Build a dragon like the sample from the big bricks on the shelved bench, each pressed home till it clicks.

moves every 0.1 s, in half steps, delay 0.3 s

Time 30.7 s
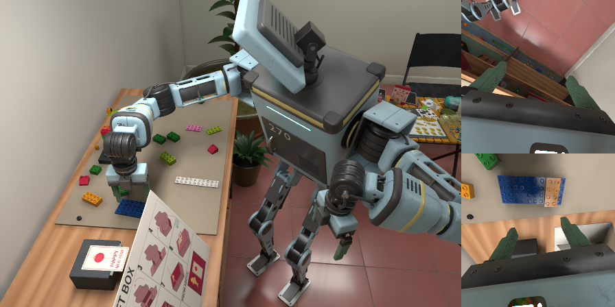C543 R421715426501600494600500502079e437675503 L561696378499600500527500404110e635658359

R408532540496526503500
R408532540496528503500
R414530539496526503500
R425530534496526503500
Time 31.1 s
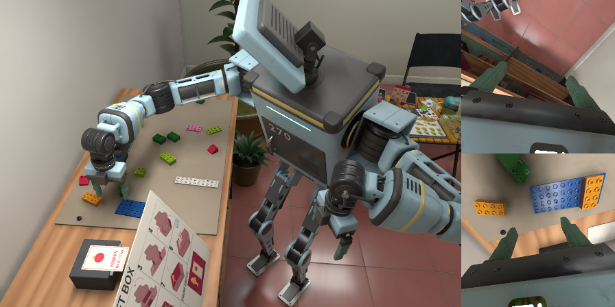C543 R398723436498599490598499480079e436676509 L561696378499600500527500404110e635658359

R446532523496522503500
R470530512496518501500
R487520504498510502500
hold
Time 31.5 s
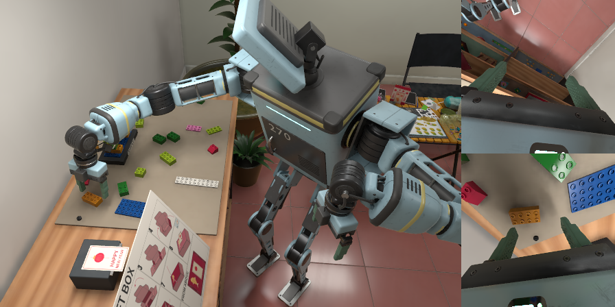C543 R382728444495599488593500463079e436677508 L561696378499600500527500404110e635658359

hold
hold
R500508502500502500500
R499516506500504500500
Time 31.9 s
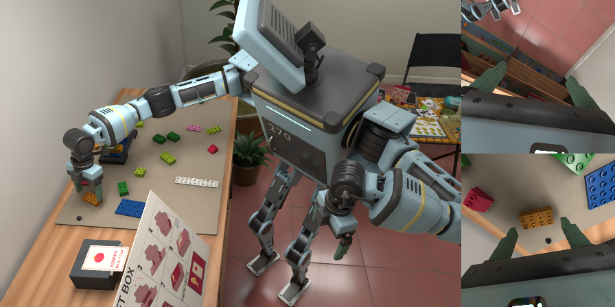C543 R378733445493599486590500456079e437679507 L561696378499600500527500404110e635658359

R499520506
R500522502
R500520500
R500516498
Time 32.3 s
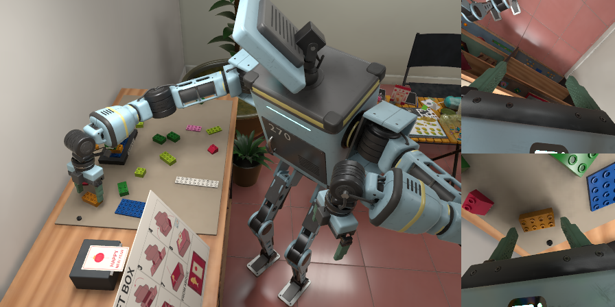C543 R378735446492599486589501454079e437680507 L561696378499600500527500404110e635658359

R500510500
hold
R500502500
R500500500500500500473
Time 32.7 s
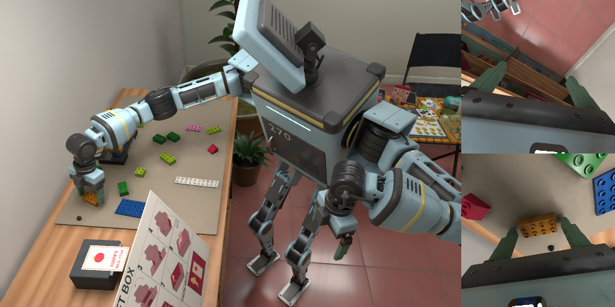C543 R378739446492599486589501454079e437681507 L561696378499600500527500404110e635658358

hold
R500500500
hold
R502498498
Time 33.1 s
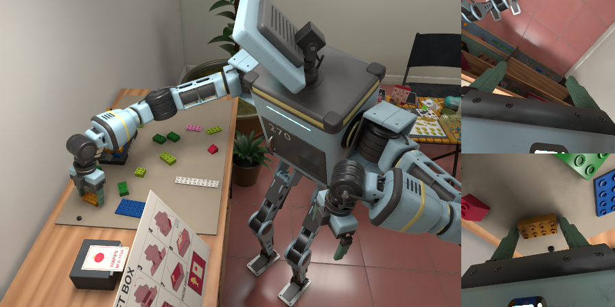C543 R378739446492599486589501454068e438682507 L561696378499600500527500404110e635658359

R510480497e494488515
R519464496500504500500
R525468495500516500500
R527482492500528500500
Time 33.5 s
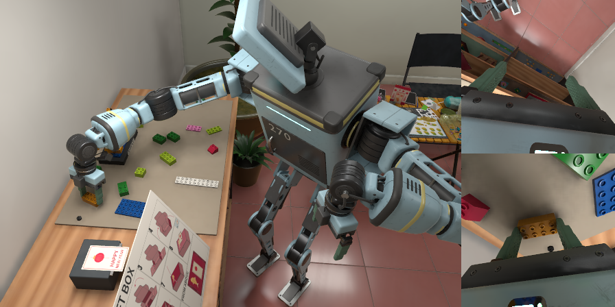C543 R379739446492599486589501454062e438682507 L561696378499600500527500404110e635658359

R527492492500534500500
R527494494500536500500
R527496494500536498500
R529496494500536498500
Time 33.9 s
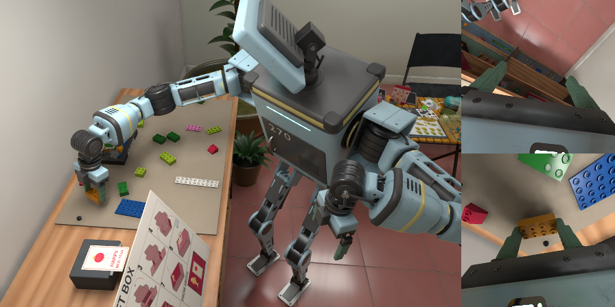C543 R384733444490599488581501442062e436680512 L561696378499600500527500404110e635658358

R529498492500534500500
R529498492500534500500
R527498494500536500500
R527496494500536500500
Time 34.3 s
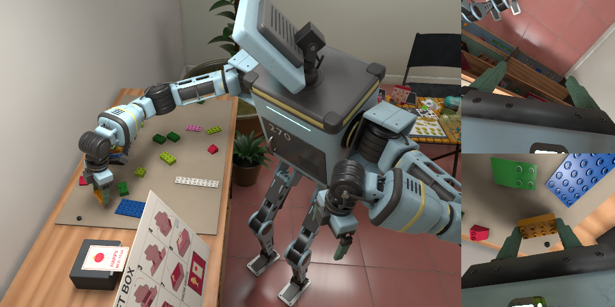C543 R390732443487599491563501422062e436681514 L561696378499600500527500404110e635658358

R529496494500536498500e500498498
R529496492498536498500e500498498
R529498492500536500500e503500496
R529498494500536500500
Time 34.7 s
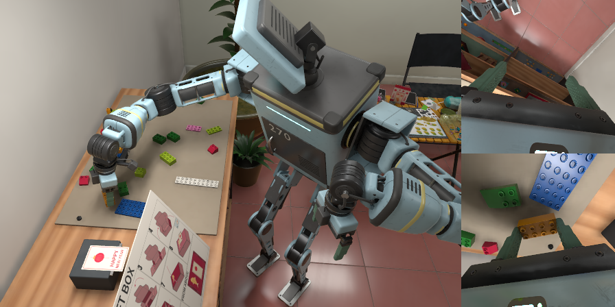C543 R397731441485599495537501407062e436682514 L561696378499600500527500404110e634658358

R529498494500536500500
R529500494500536500500
R529502492500536500500
R527504494500534498500
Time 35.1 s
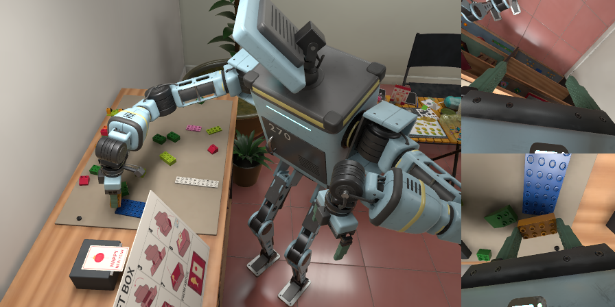C543 R402731440484599498514500401062e436682513 L561696378499600500527500404110e635658359

R523512495500530498500
R517518496500524500500
R508512499500514500500
R502504500
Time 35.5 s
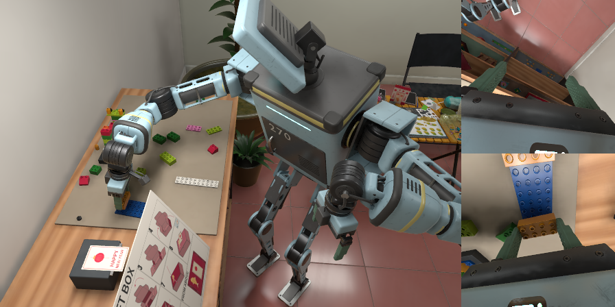C543 R408731438485599502488500401062e437684511 L561696378499600500527500404110e635658359

hold
hold
R500506500500500502500
R500510502
R500512502
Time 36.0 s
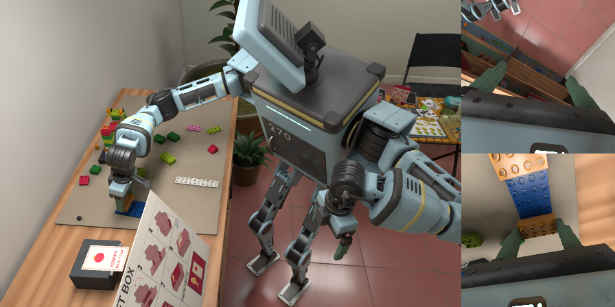C543 R410734438485599503479500402062e438685510 L561696378499600500527500404110e635658359

R500512500
R500510500
R500508500
R500510500
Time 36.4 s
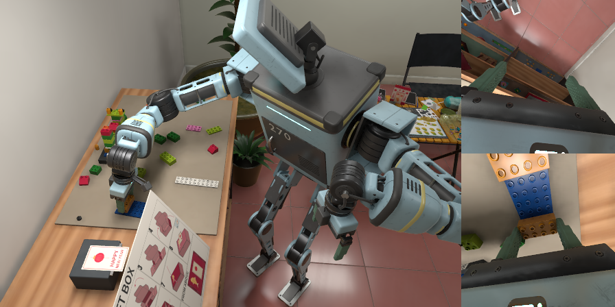C543 R410735438484599503479500402062e438686511 L561696378499600500527500404110e635658359

R500516500
R500528500
R498538500500500498500
R498540502
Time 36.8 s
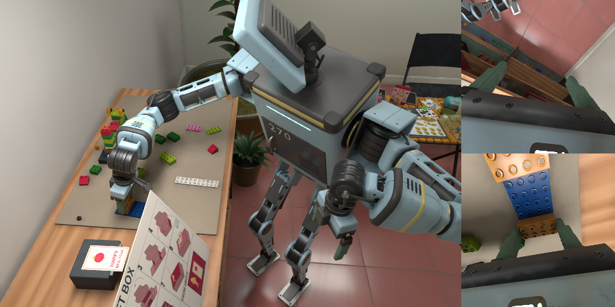C543 R410737438484599503479500402062e438687511 L562696378499600500527500404110e635658359

R498532502
R500520500
R500506500
R500502500
